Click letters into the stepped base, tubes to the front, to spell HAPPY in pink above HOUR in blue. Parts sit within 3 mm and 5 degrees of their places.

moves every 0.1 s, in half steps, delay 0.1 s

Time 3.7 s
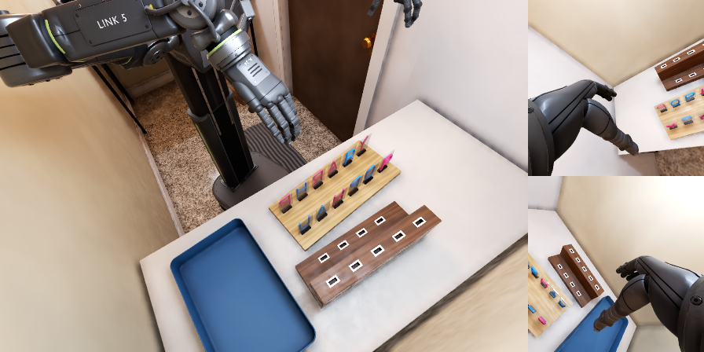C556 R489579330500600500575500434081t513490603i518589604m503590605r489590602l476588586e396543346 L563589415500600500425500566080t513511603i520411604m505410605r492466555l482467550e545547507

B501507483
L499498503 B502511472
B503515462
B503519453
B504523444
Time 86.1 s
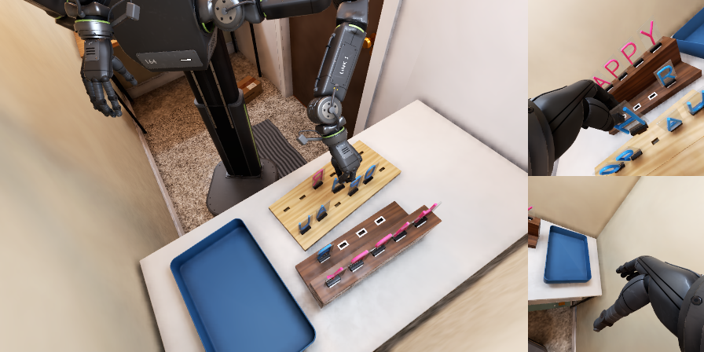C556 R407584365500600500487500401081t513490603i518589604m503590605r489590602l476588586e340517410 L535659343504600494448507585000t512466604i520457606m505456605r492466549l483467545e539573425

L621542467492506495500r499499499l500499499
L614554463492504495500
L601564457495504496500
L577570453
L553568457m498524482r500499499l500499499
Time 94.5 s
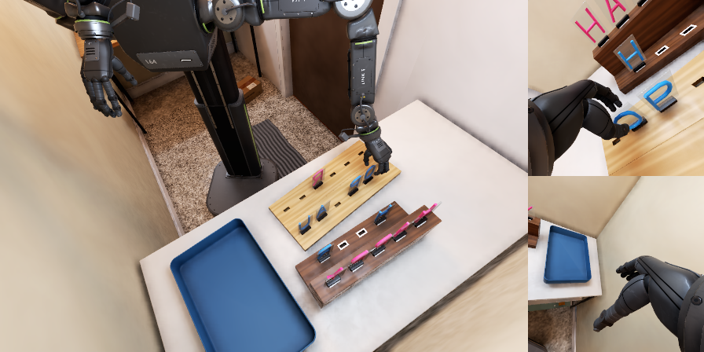C556 R407584364500600501487501401081t513490603i518589604m503590605r489590602l476588586e339517410 L563689369500600500441500581028t513482604i520441605m505441605r492466556l482467550e539581425

Lt500496500i500505500m500505500
L499500503t500496500i500505500m500505500
Lt500496500i500505500m500505500
Lt500496500i500505500m500505500
Lt500496500i500505500m500505500
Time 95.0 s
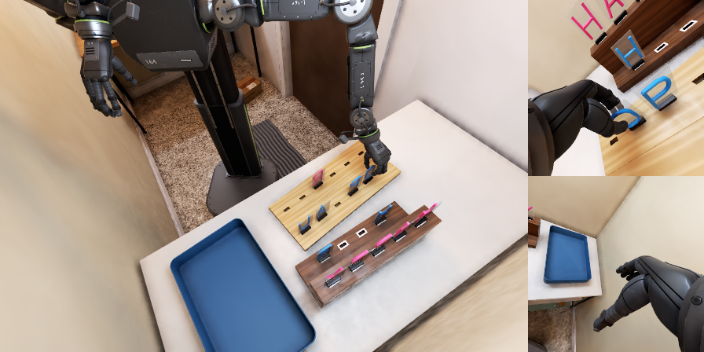C556 R407584365500600500487500401081t513490603i518589604m503590605r489590602l476588586e339517410 L563690369500600500441500581014t513476604i520449605m505449605r492466556l482467550e539582425

Lt500496500i500506500m500505500
Lt500496500i500506500m500505500
L497494502t500495500i500506500m500505500
L497472502t500495500i499505500m500505500
L498446501t500495500m500504500
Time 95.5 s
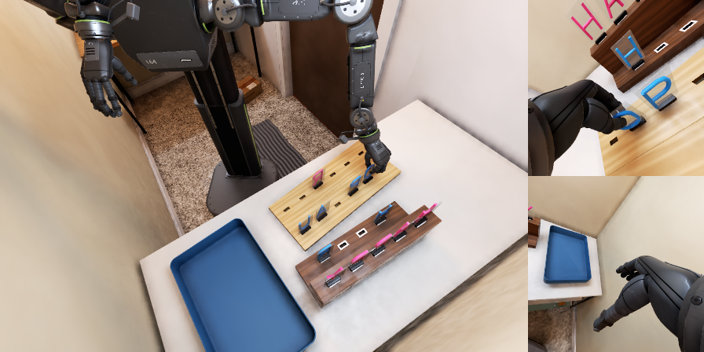C556 R407584365500600501487500401081t513490603i518589604m503590605r489590602l476588586e339517410 L562689369500600500441500581003t513471605i521456606m505455606r492466556l482467550e539581425

L502412496t501491497i498506498m500504498r500500499
L503390491499502498500t503472486i496515493m499512492r500500498l501500499
L504376481496504498500t507459471i494521487m498520485l501500498
L503374472495506496500t508457467i493523486m498521484r500500497
L496380457492506495500t509456467i493524485m499522484l501500498
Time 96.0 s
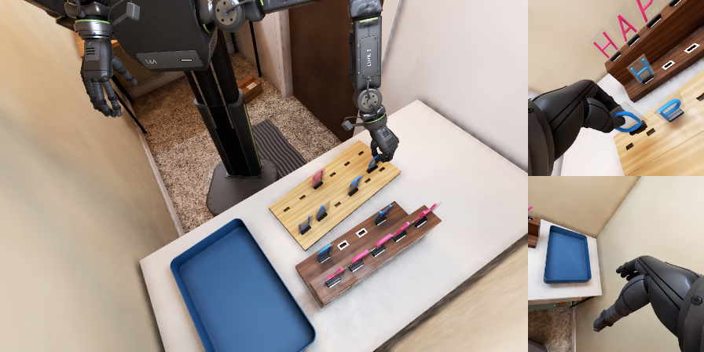C556 R407584365500600500487500401081t513490603i518589604m503590605r489590602l476588586e339517410 L564668366502600498443503582000t512467604i519458605m505457605r492466554l482467548e538564429

L487394442492506495500t508458468r500500498l500500498
L469432422490506495500r500500498
L453474409490508495500m498523483r500500498l500500498
L441518405490508495500
L439546406491506494500r500500498l500499498
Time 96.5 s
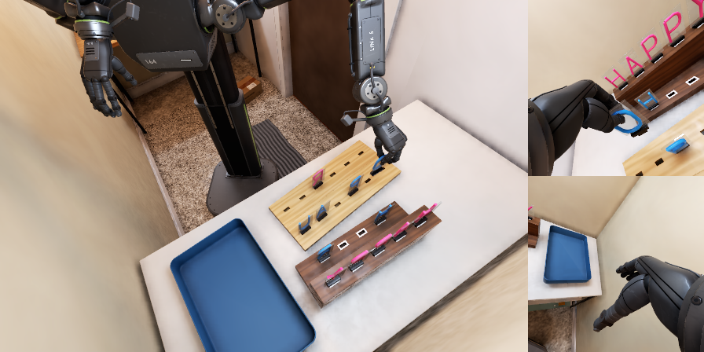C556 R406584365500600500487500401081t513490603i518589604m503590605r489590602l476588586e340517410 L557655350505600492447510584000t513467603i520458605m505457605r492466551l482467545e536559424

L441566412490506495500
L443574415490506495500
L449578416491506497500r500499498l500499499
L459578414492504495500
L478566417
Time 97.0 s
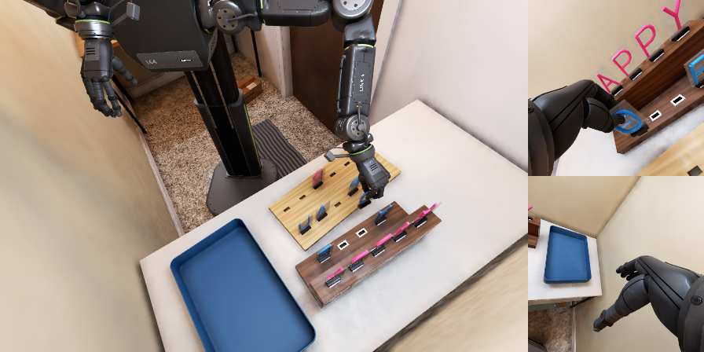C556 R407584365500600500487500401081t513490603i518589604m503590605r489590602l476588586e339517410 L546672329508599486451516586000t513467603i520458605m505457605r492465548l482465543e538589420

L496550424
L503528448
Lr499499499
L498502494
hold
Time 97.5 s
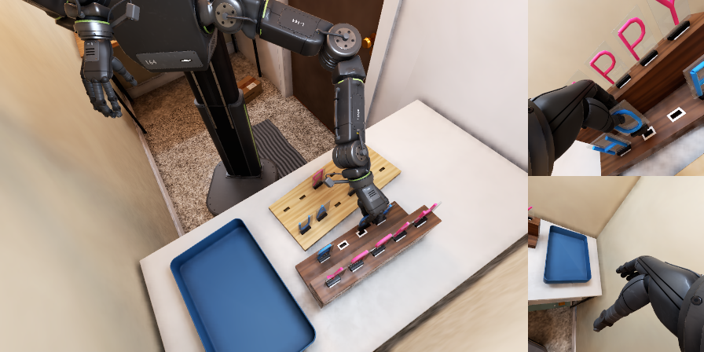C556 R407584364500600501487501401081t513490603i518589604m503590605r489590602l476588586e339517410 L546677320509599485452517586000t513467603i520458605m505457605r491465547l482465543e533605416

hold
hold
L499514498498496504500
L501526497497492507500
L501530497499492506500
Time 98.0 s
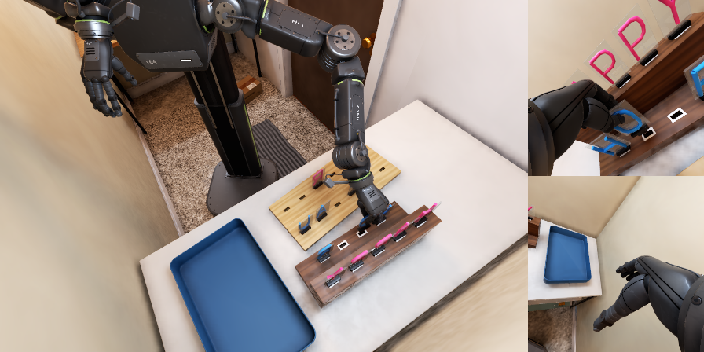C556 R407584365500600501487501401081t513490603i518589604m503590605r489590602l476588586e340517410 L547680320507599484449517584000t513467603i520458605m505457605r491464547l482465543e532607415

L500522500
L499514503500498500500
L498508504
L498508504
L498506504
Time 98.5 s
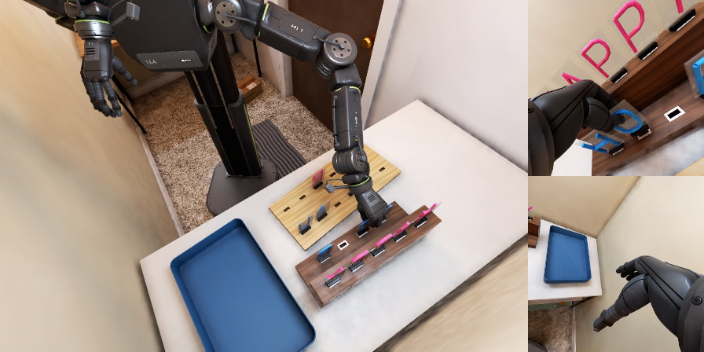C556 R407584365500600500487500401081t513490603i518589604m503590605r489590602l476588586e340517410 L547683320506599484448517584000t513467603i520458605m505457605r491464547l482465543e530611414

L499504503
hold
hold
L497498502
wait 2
L498514504
L498530504
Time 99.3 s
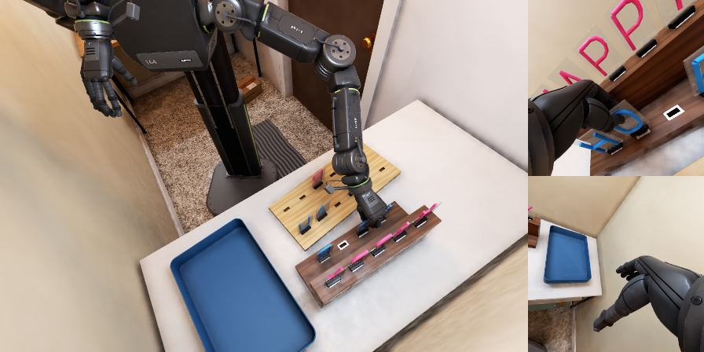C556 R407584365500600500487500401081t513490603i518589604m503590605r489590602l476588586e340517410 L547684320506599484448517584000t513467603i520458605m505457605r491464547l482465543e530612414

L498538504
L499536503
L499536503
L498532501
L500522500
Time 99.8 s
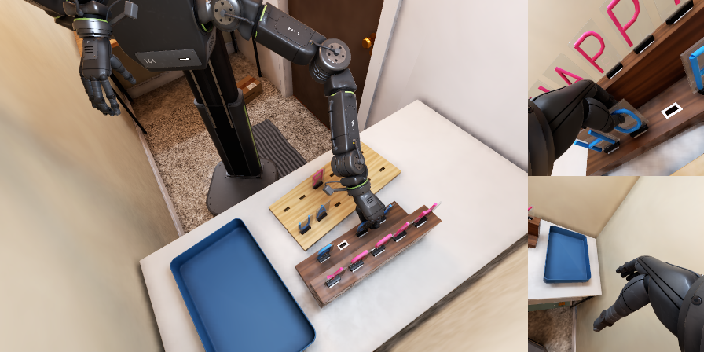C556 R405584366500600500487500401081t513490603i518589604m503590605r489590602l476588586e340517410 L546687320507598483448518583000t512466603i520457606m505456605r491464547l482465543e528615413

L501512502
L501502502
L501496502
L498494501
hold
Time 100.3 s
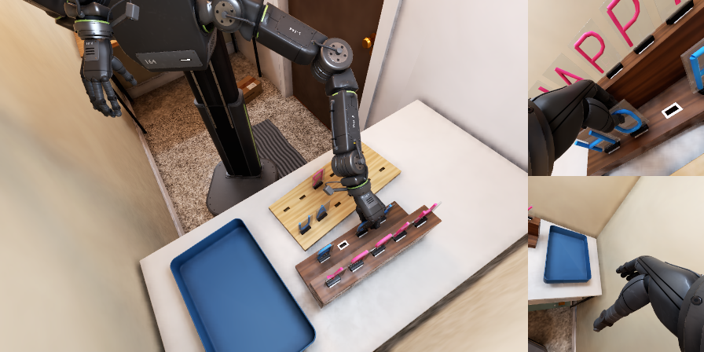C556 R406584365500600501487501401081t513490603i518589604m503590605r489590602l476588586e340518410 L547686320506599484448517584000t512467603i520458606m505457605r491464547l482465543e529613414

hold
hold
hold
L499494503
L499492503
hold
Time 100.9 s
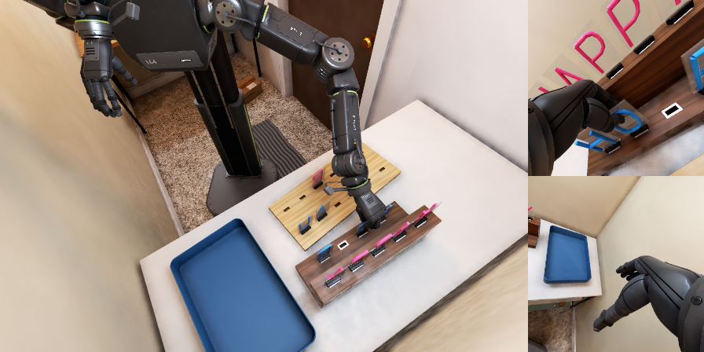C556 R407584364500600501487501401081t513490603i518589604m503590605r489590602l476588586e340517410 L547686320506599484448517584000t513467603i520458606m505457605r491464547l482465543e529613414

hold
L498492501
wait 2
L498496501t506465478i494519489m498518488
L498500501t501487495i498507497m500507497
Lt500501500i500499500m500499500
Lt500501500i500499500
L498502504t500501499i500498500m499498499
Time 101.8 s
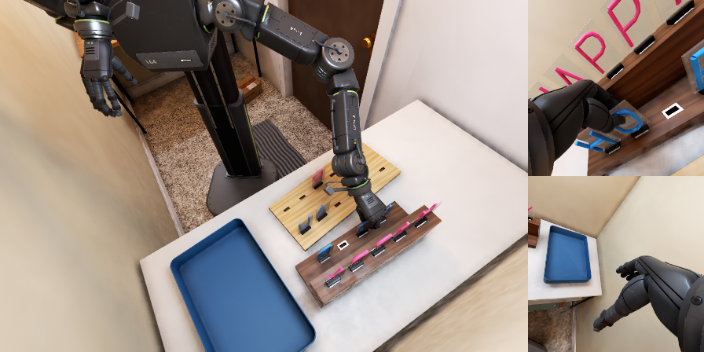C556 R406584365500600500487500401081t513490603i518589604m503590605r489590602l476588586e340517410 L547686320507599484448517583001t513469604i520457606m506456605r491464547l482465543e529613414

L497498507t500501500i500498500m500498500
L497476507t500504500i501493500m500494500r500500501l500500501
L492452505t500511500i500485499m500487500r500502503l500501503e519462507
L472436508t500515501i500483500m500483500r500501505
L445438511504498502500t500514501i499484500m500485500r500501503l501502503
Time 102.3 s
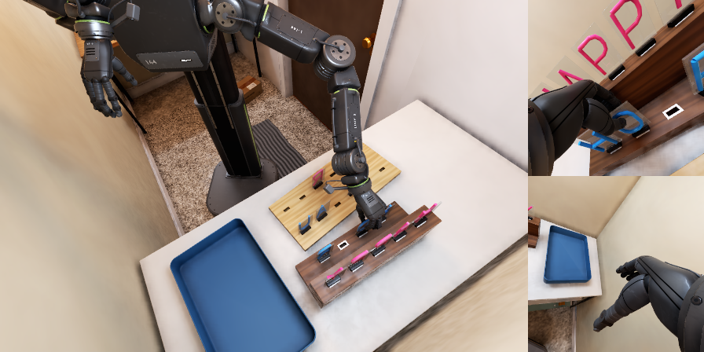C556 R407584364500600501487501401081t513490603i518589604m503590605r489590602l476588586e340517410 L546682320507599484448517583017t512476604i521447605m505446605r491466549l482466545e532608415

L414458515509496503500t500508500r500500502l501501503
L394478516513494506500r500500502
L380496517516494506500t500501500i500499500l500501502
L378502517517494508500r500500502l500500502
L378506517517494508500r500500502
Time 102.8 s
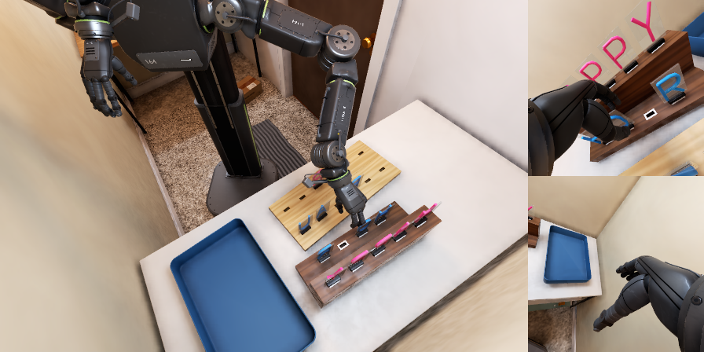C556 R407584365500600501487501401081t513490603i518589604m503590605r489590602l476588586e340517410 L527676323504600492444509582040t512487604i520434606m505434605r491466553l482468549e531608414

L379508518514496507500
L390514518510496505500e472540478
L410516515r500500501
L443512511
L471506507
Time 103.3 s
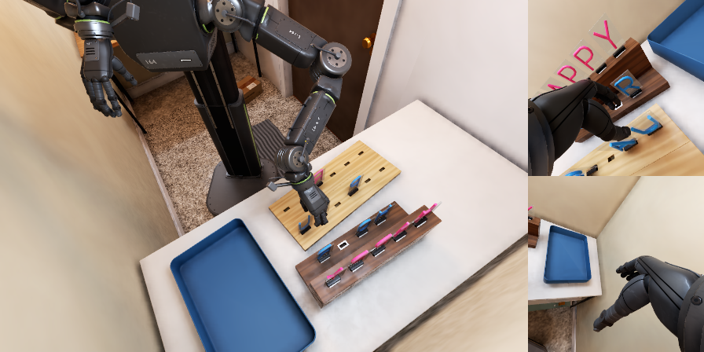C556 R406584365500600500487500401081t513490603i518589604m503590605r489590602l476588586e340517410 L503679326500600500441500581040t512487605i520434606m505434605r491466555l482467550e526616410

hold
hold
hold
hold
L498498501
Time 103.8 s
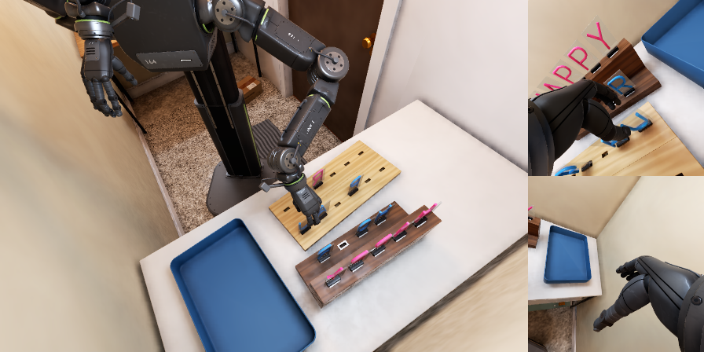C556 R407584365500600500487500401081t513490603i518589604m503590605r489590602l476588586e340517410 L502679327500600500441500581040t512487605i520434606m505434605r491466555l482467550e526617410

L498502501t500497500i500503500m500502500
L498518501t500495500i500506500m500505500
L500536500t500495500
L498548501t500495500i500506500m500505500
L500548500t500496500i500506500m500505500
L497536502t500496500i500506500m500505500
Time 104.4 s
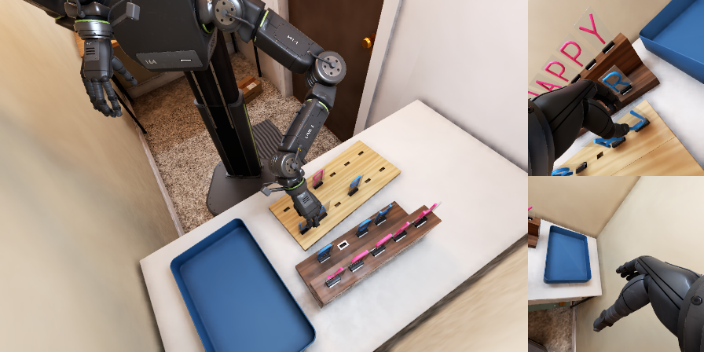C556 R407584365500600500487500401081t513490603i518589604m503590605r489590602l476588586e340517410 L502686326500600500441500581027t512481605i520442606m505441605r491466555l482467550e523621410

L499520503t500496500i500506500m500505500
L498508504t500495500i500506500m500505500
Lt500495500i500506500m500505500
Lt500495500i500506500m500505500
Lt500495500i500506500m500505500
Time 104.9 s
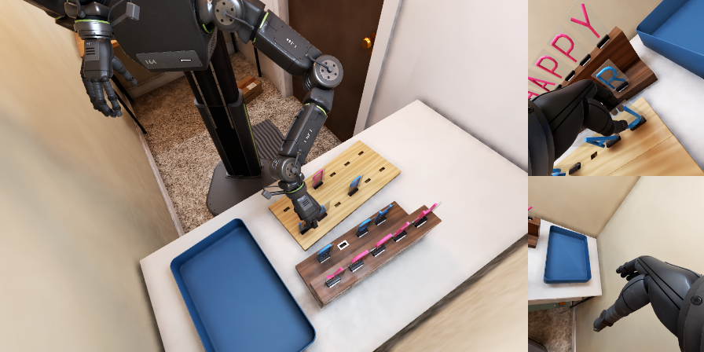C556 R407584365500600500487500401081t513490603i518589604m503590605r489590602l476588586e340517410 L502689326500600500441500581011t513474605i520452606m505449605r491466555l482467550e522622410

Lt500495500i500507500m500505500
Lt500495500m500505500
Lt500495500m500505500
L498494501t500499500m500505500
L499474503t501490496i498508497m500504498
